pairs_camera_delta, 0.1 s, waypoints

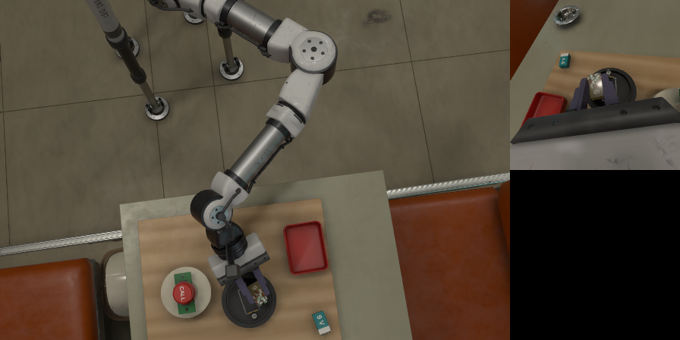R 4 254 1149, 39 80 45, -88 48 -9, 25. Camera 2121, 0 -18 -98

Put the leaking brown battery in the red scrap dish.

position x=+60 y=-49 z=+9 rotation rx=-0.2 ry=-4.8 rz=-28.5 grip=-12
